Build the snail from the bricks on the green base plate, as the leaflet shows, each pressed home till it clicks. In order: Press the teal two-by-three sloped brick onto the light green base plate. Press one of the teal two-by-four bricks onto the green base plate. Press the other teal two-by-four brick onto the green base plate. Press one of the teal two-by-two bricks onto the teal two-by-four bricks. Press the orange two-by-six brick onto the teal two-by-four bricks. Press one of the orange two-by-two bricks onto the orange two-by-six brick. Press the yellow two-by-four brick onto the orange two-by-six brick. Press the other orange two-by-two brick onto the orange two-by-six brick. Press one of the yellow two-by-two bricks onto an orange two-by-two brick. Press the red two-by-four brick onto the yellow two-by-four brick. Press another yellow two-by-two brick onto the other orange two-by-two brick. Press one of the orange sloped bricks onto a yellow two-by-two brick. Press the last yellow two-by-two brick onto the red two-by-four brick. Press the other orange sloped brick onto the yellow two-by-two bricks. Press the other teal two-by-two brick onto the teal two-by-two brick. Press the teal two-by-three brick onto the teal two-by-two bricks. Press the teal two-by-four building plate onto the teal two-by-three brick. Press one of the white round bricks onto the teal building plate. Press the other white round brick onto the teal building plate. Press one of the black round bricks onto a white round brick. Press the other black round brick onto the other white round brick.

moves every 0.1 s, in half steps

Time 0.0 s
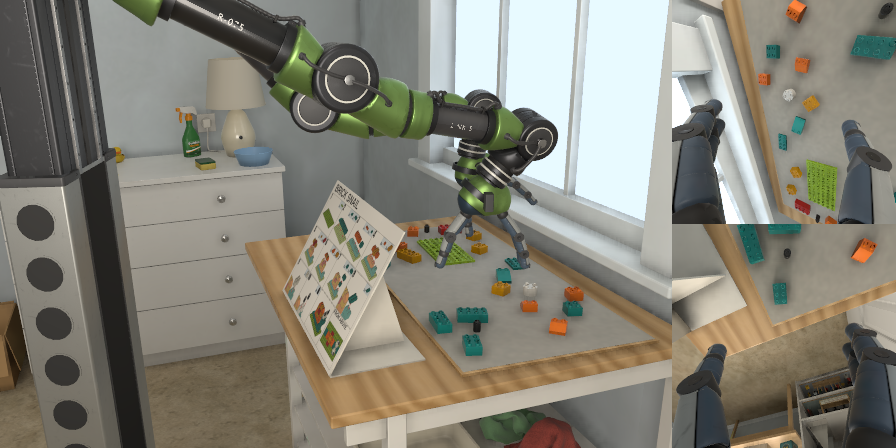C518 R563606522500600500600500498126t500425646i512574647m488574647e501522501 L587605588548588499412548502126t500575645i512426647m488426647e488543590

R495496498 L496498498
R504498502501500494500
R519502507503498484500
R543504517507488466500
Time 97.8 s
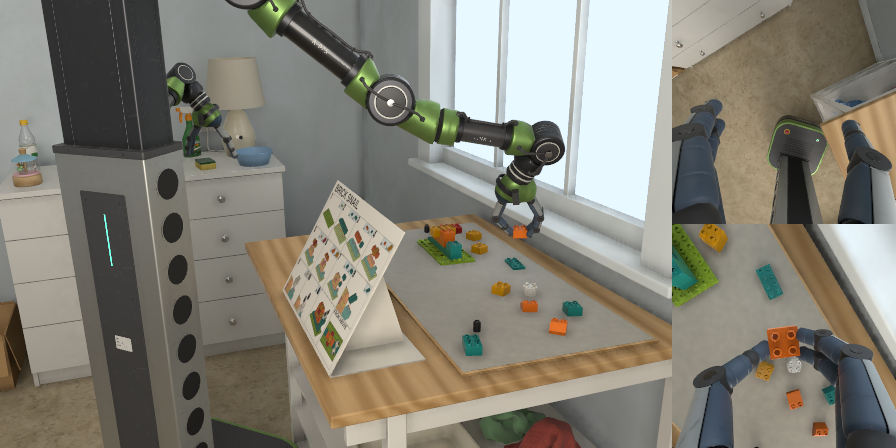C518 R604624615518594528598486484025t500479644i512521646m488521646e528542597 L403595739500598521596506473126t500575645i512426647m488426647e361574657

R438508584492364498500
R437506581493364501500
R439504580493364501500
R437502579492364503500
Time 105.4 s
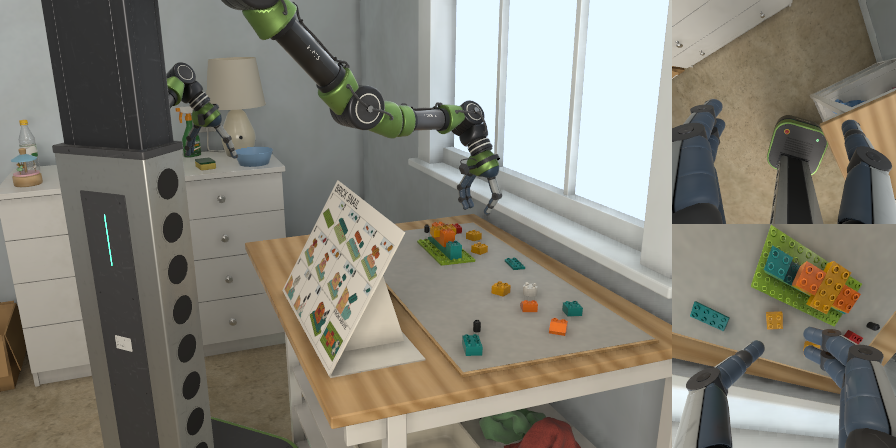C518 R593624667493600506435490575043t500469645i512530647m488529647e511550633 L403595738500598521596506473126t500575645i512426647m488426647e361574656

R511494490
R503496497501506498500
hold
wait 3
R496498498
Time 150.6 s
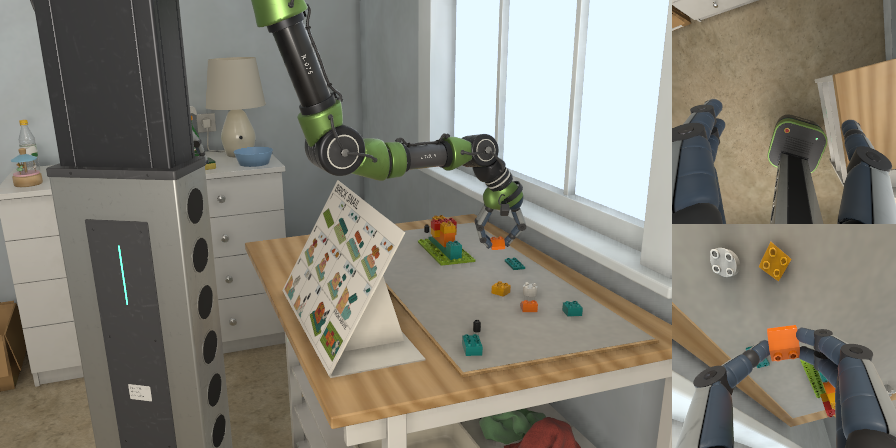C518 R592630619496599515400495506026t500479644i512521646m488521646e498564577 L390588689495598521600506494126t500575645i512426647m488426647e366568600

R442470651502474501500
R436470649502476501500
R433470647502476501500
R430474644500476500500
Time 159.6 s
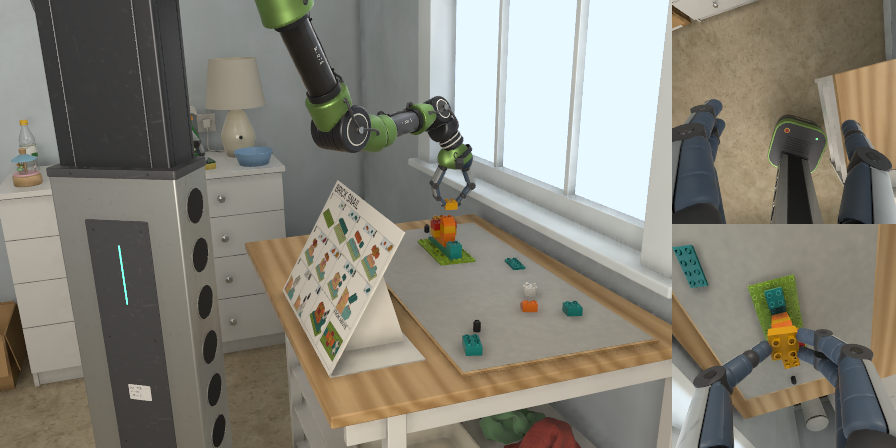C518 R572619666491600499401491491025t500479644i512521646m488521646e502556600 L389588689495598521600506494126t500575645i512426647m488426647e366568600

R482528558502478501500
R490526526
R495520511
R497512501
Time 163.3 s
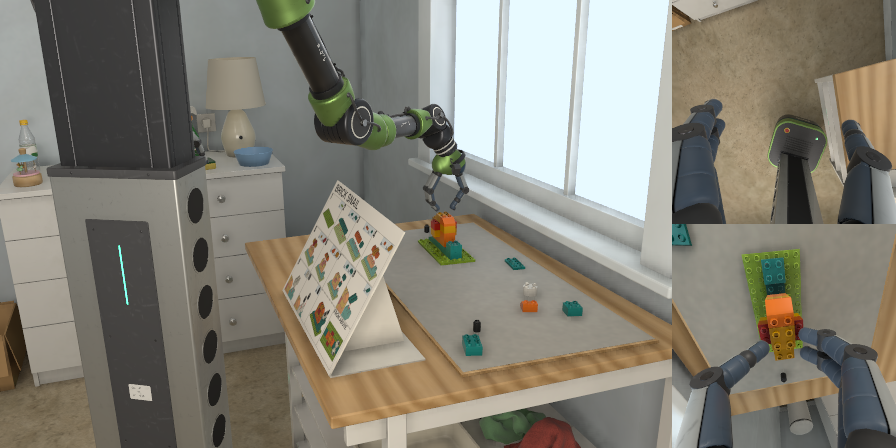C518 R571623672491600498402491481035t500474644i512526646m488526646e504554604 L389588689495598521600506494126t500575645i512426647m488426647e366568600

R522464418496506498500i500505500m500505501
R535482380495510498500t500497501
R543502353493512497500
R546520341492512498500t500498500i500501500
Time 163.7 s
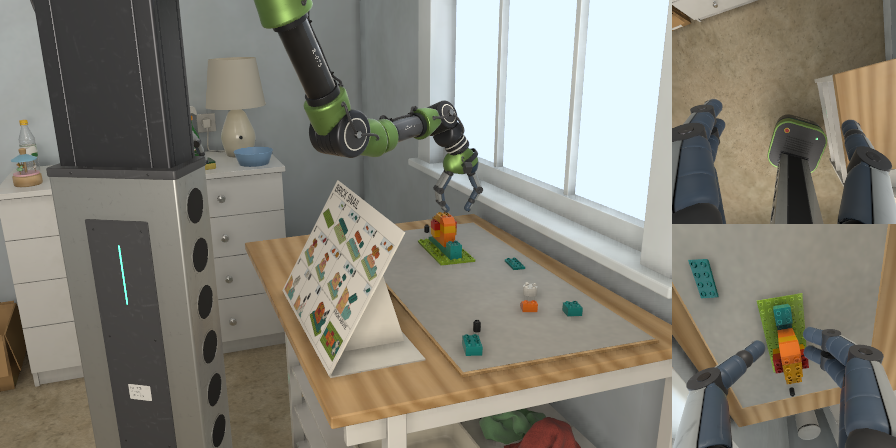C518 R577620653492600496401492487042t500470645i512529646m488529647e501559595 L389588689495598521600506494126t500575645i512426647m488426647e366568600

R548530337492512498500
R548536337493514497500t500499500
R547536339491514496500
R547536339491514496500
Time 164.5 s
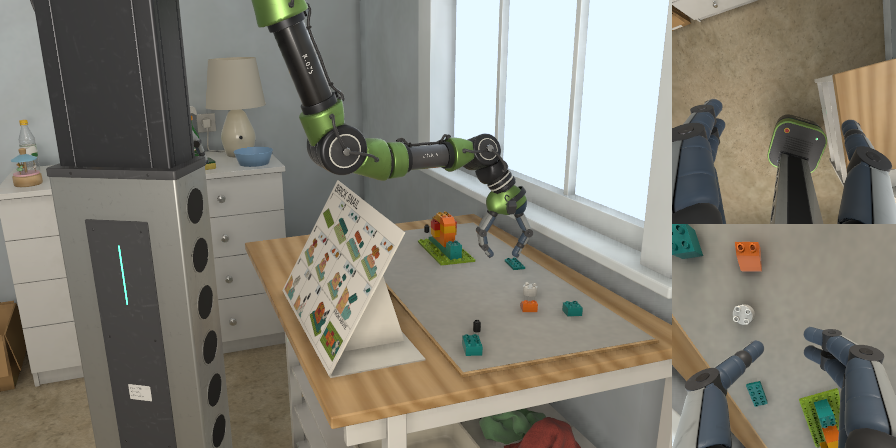C518 R594633599493599489400493502044t500469645i512530646m488530647e499563577 L389588689495598521600506494126t500575645i512426647m488426647e366568600

R542540350492512498500
R539542366493512497500
R530538397493508497500
R521532430495506498500
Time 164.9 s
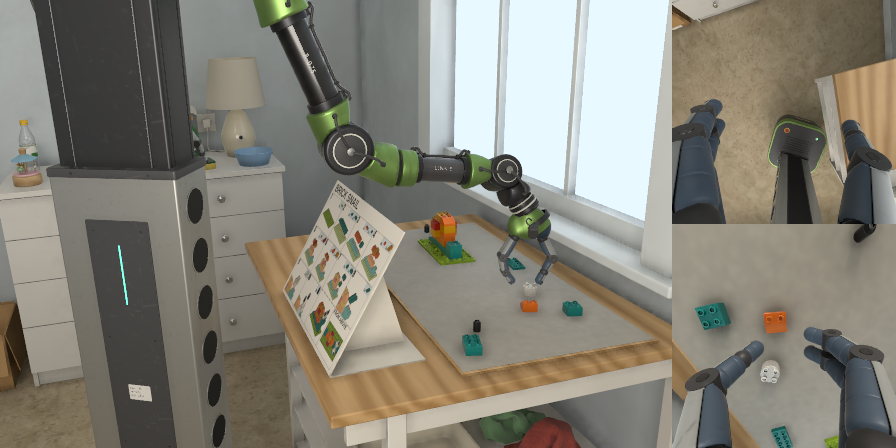C518 R600640578493599486401494509044t500469645i512530646m488530647e504562573 L390588689495598521600506494126t500575645i512426647m488426647e366568600

R510524463
R501522483
R498514495
hold
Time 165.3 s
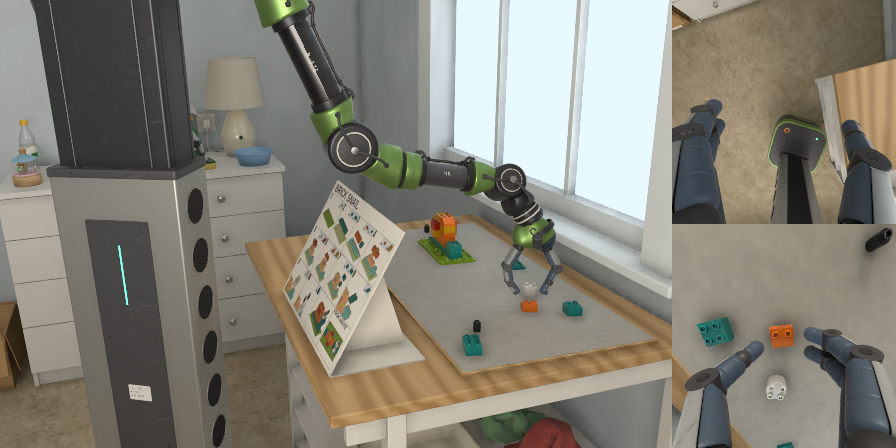C518 R601644575493599485401495510044t500469645i512530646m488530647e506562572 L390588689495598521600506494126t500575645i512426647m488426647e366568600

hold
hold
R498520499
R498540499500502500500
R496546500
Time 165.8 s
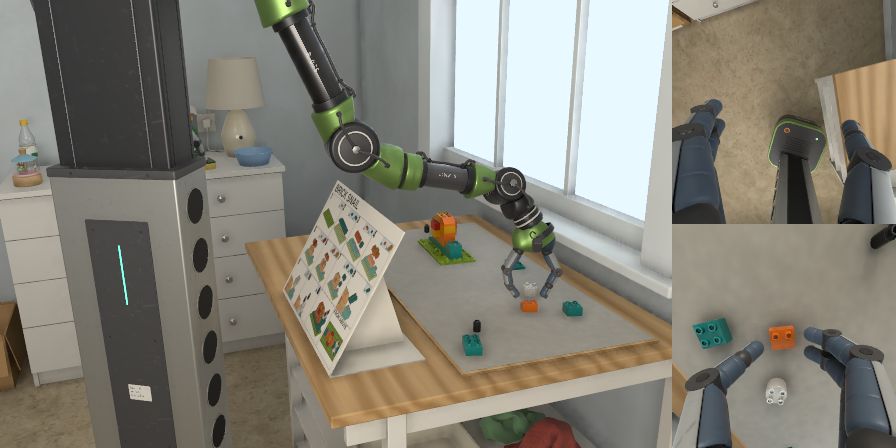C518 R601645575493599485401495510044t500469645i512530646m488530647e507561572 L390588689495598521600506494126t500575645i512426647m488426647e366568600

R496538500t500504500i500496500m500496500
R498522499t500510500i500490500m500495500
R498510499501500498500t500504500i500496500m500495500
R498504499t500504500i500496500m500495500
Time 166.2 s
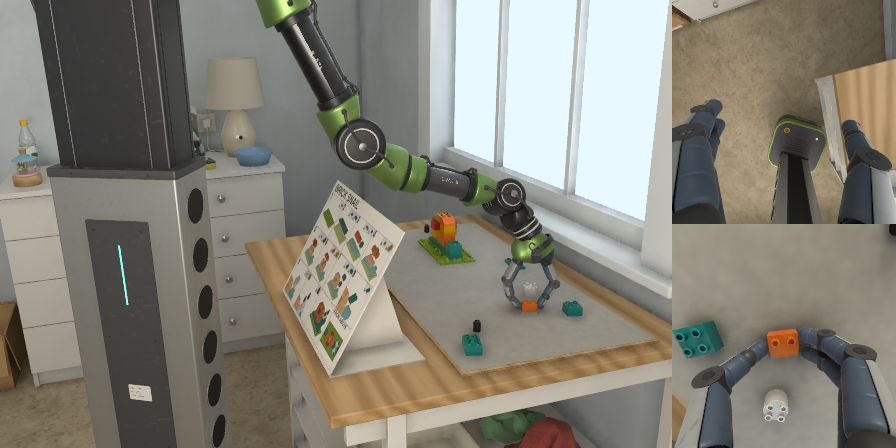C518 R601652575493599485401495511032t500475645i512524646m488525647e510560573 L390588689495598521600506494126t500575645i512426647m488426647e366568600

Rt500503500i500496500m500495500
Rt500506498i500495499m500496499
R498496499t500518493i500486496m500487496
R498486499t500528486i500478491m500478491
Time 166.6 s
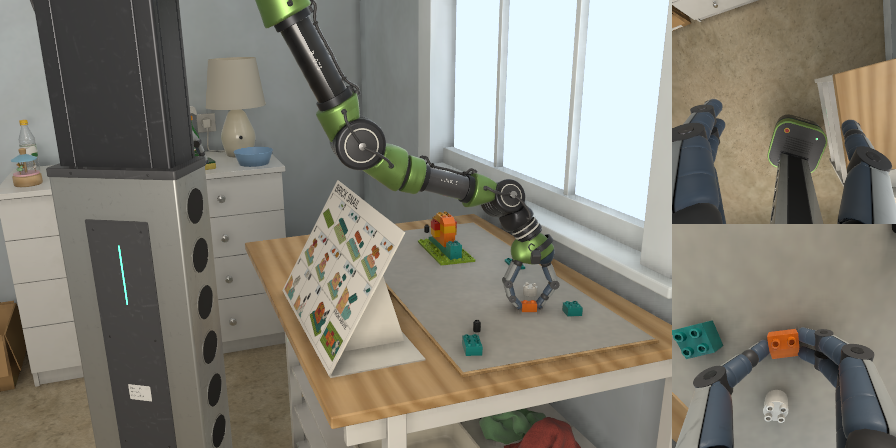C518 R601652575494599485401495511027t500478644i512522646m488522646e510560573 L390588689495598521600506494126t500575645i512426647m488426647e366568600

R497474501t500525489i500479492m500479492
R499462513
R500454533500498500500t500523491
R503440570500494500500t500522491
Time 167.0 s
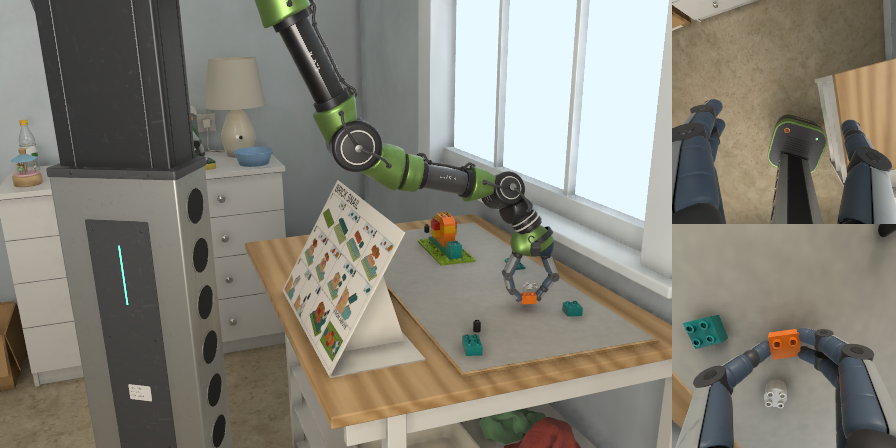C518 R601647577494599485401495511025t500479644i512522646m488522646e508561573 L390588689495598521600506494126t500575645i512426647m488426647e366568600

R503432605500492500500
R491432635500490500500
R476440649500490500500
R462448656500488500500i500480493m500480493
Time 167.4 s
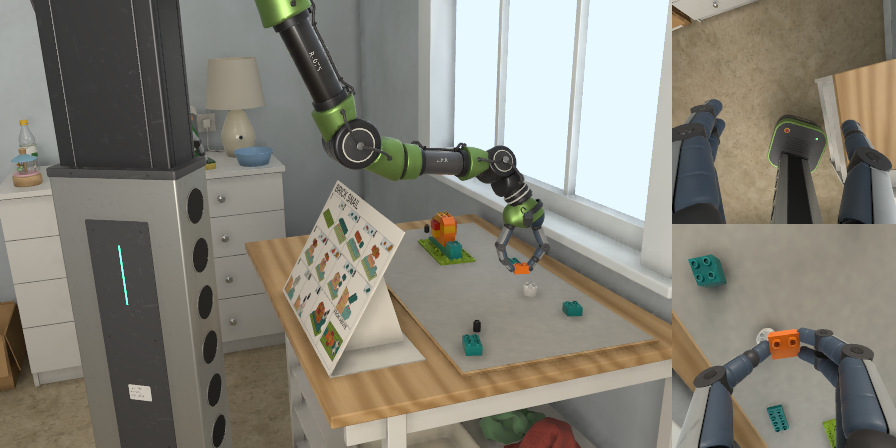C518 R601636597495599484400495505025t500479644i512522646m488522646e506561579 L390588689495598521600506494126t500575645i512426647m488426647e366568600

R454450659502488501500
R450450657502488501500
R448450657502488501500
R444452655500488500500t500521492
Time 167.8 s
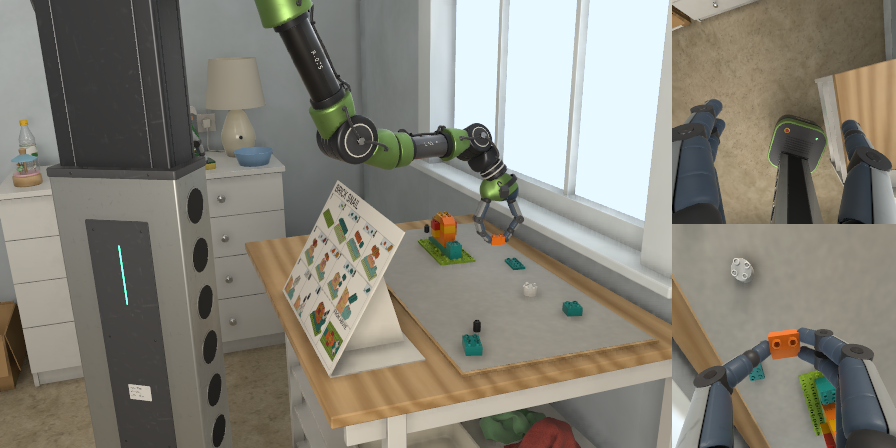C518 R593628624496599484400496498025t500479644i512522646m488522646e505560587 L389588689495598521600506494126t500575645i512426647m488426647e366568600

R442454656500488500500
R438452654502488501500
R436454653501488503500
R433462652501486503500
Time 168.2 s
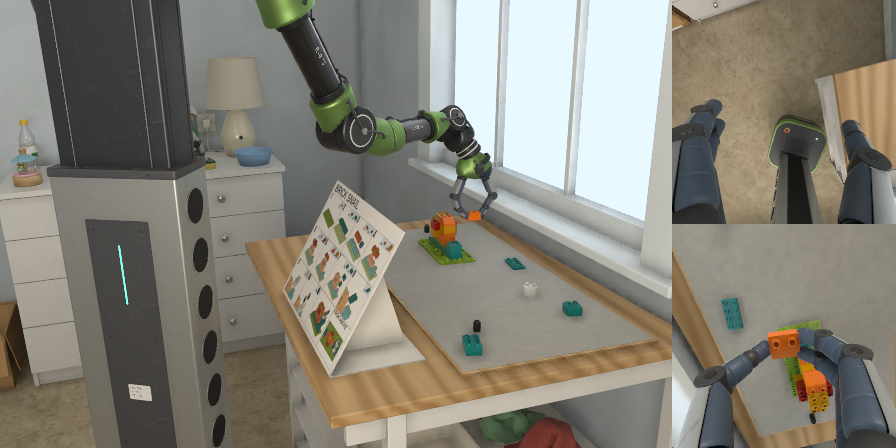C518 R583621650497599484400495491025t500479644i512521646m488522646e505557598 L390588689495598521600506494126t500575645i512426647m488426647e366568600

R431476651502486501500t500521492i500481493m500482493
R433500641500488500500
R441518625500490500500t500520492
R454528591
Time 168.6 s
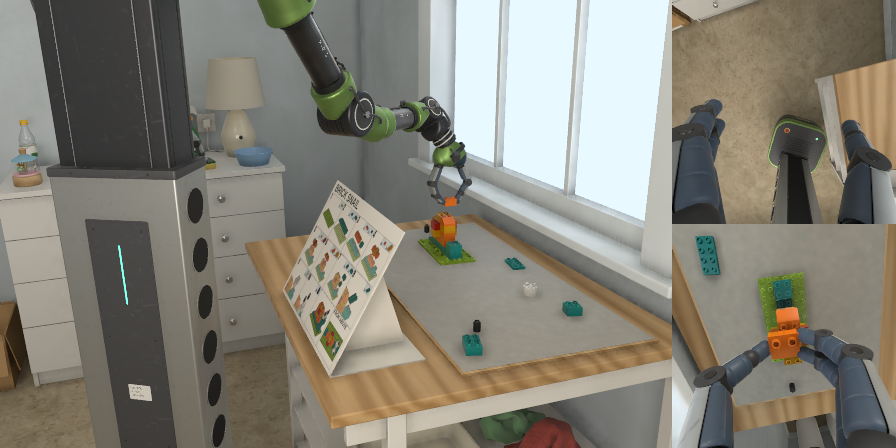C518 R572620674498599483401495484025t500479644i512521646m488522646e505550612 L389588689495598521600506494126t500575645i512426647m488426647e366568600

R470528557502496501500
R484524526
R494518508
R498512499
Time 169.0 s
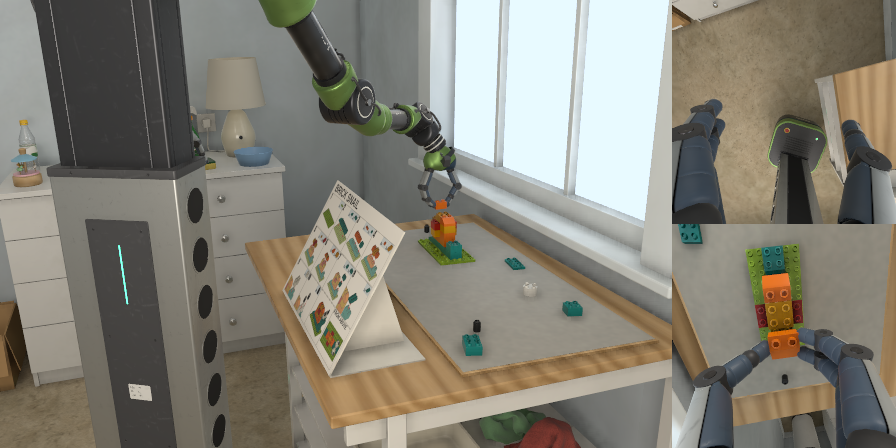C518 R568624681498599483402495482025t500479644i512521646m488522646e506545618 L389588689495598521600506494126t500575645i512426647m488426647e366568600

hold
hold
hold
hold
hold
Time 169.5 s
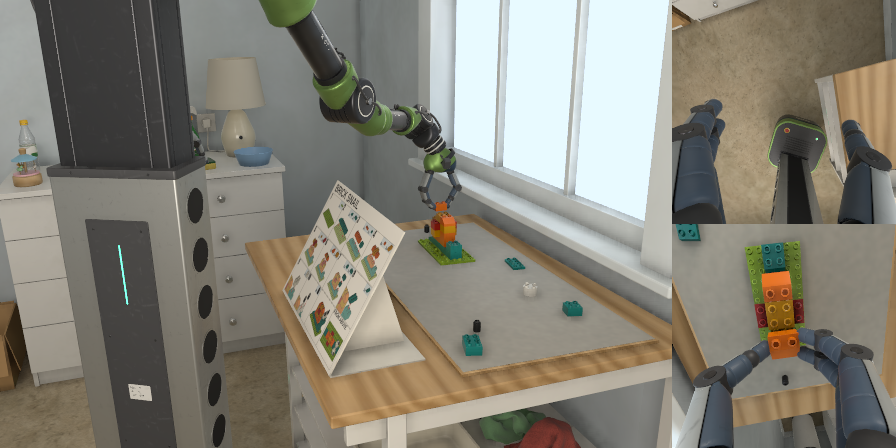C518 R569625681498599484402495482025t500479644i512521646m488522646e506545618 L389588689495598521600506494126t500575645i512426647m488426647e366568600

hold
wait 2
R500500500499500502500
R499504502496500505500
R500510500
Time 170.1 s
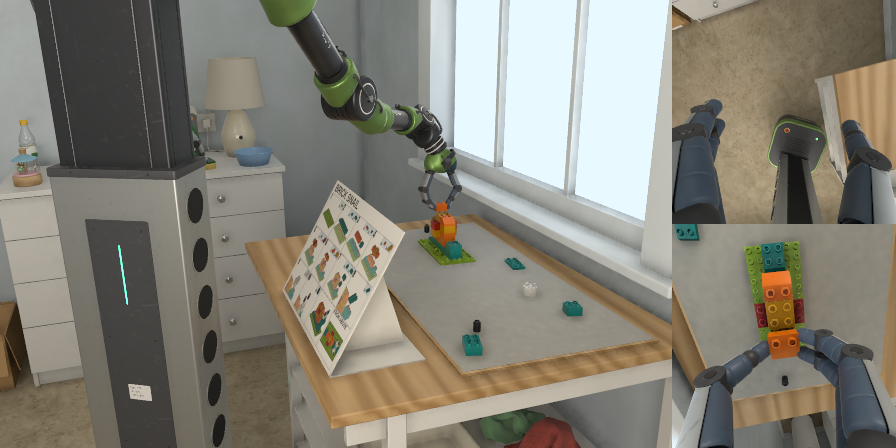C518 R569626682496598482402493482025t500479644i512521646m488522646e507544619 L389588689495598521600506494126t500575645i512426647m488426647e366568600

R499516497
R500520496
R498520495
R498514495
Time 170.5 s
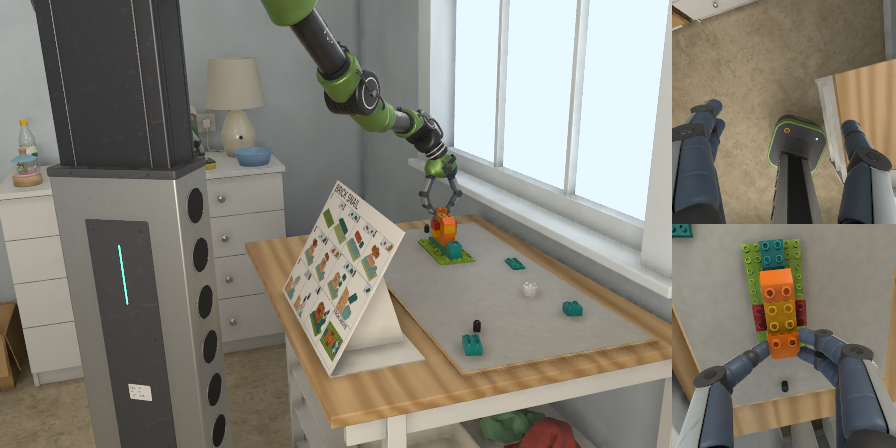C518 R569630681496598481402492482025t500479644i512521646m488522646e509541622 L389588689495598521600506494126t500575645i512426647m488426647e366568600

R500508496
R499504497
hold
R496502498
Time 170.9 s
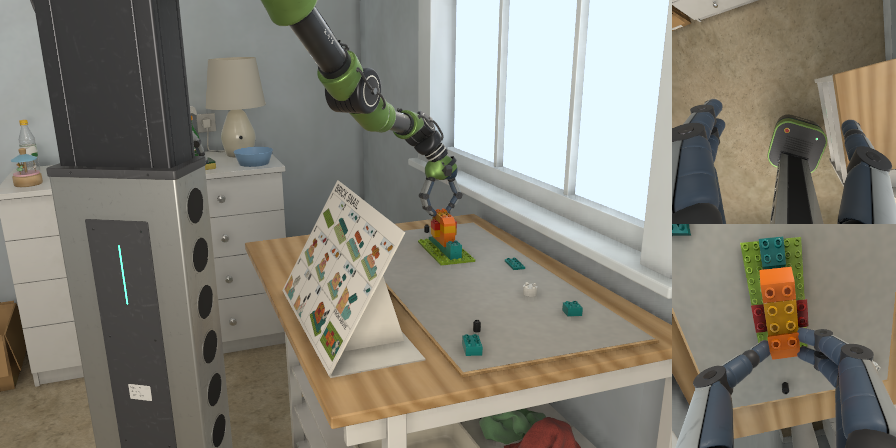C518 R569631681496598482402492482025t500479644i512521646m488522646e510540622 L389588689495598521600506494126t500575645i512426647m488426647e366568600

hold
R495506496
R495510496
R494516493t500520493i500480492
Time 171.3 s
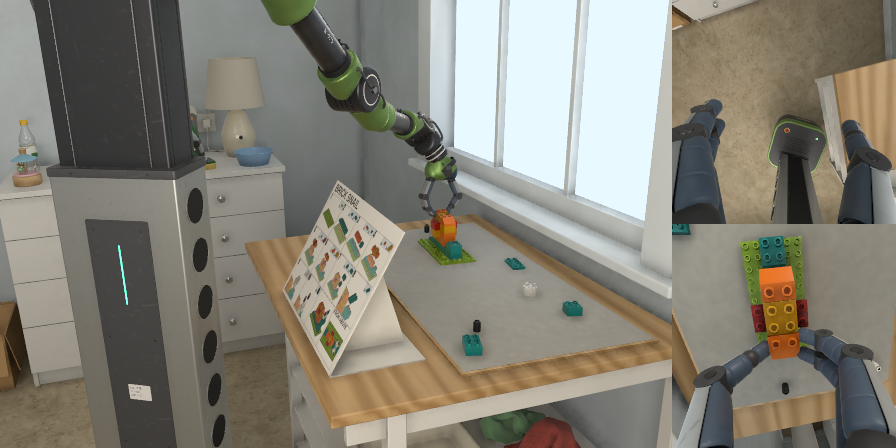C518 R569631681496598482402493482025t500479644i512521646m488521646e510539623 L389588689495598521600506494126t500575645i512426647m488426647e366568600

R494520493
R494520493
R494516493t500522492m500482494
hold
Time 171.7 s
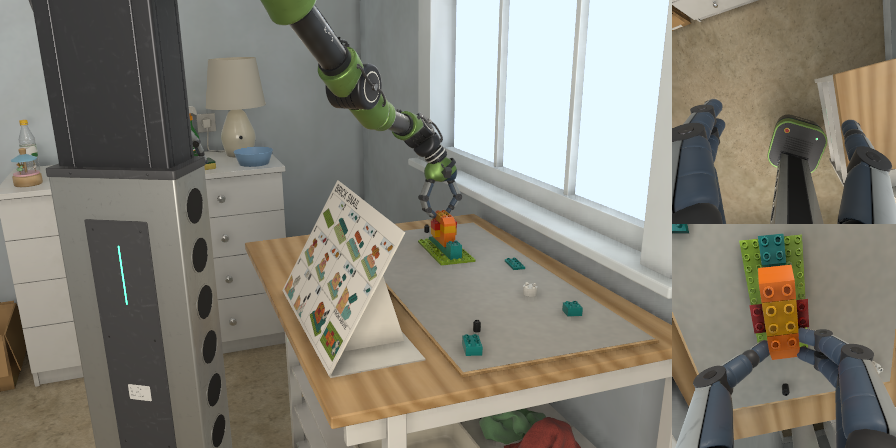C518 R569632681496598482402493482025t500479644i512521646m488521646e511538624 L389588689495598521600506494126t500575645i512426647m488426647e366568600

hold
R496506494t500511497i500489497m500490497
R497498497t500499500i500499500m500499500
R499496497t500499500i500501500m500501500
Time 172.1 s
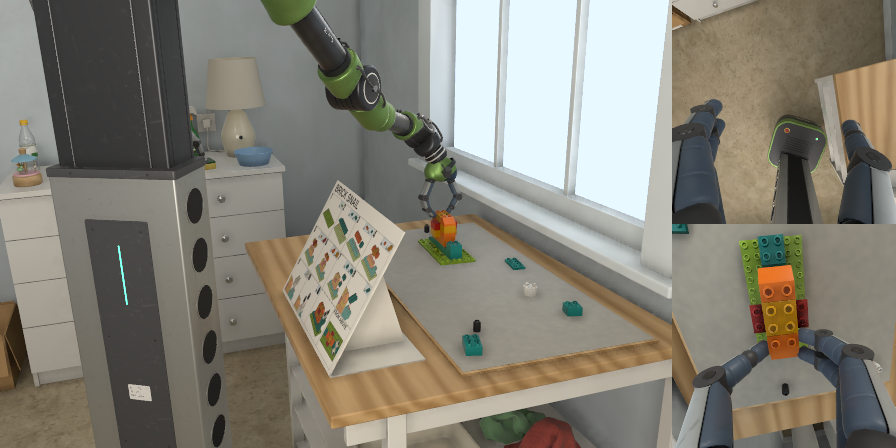C518 R569632681496598482402493482028t500477644i512522646m488522646e510539623 L389588689495598521600506494126t500575645i512426647m488426647e366568600

R499490497t500498500i500503500m500503500
R499468497t500497500i500503500m500504500
R498444495500502500500t500500499i500499500m500500499
R502438486502506501500t500496500i500504500m500504500
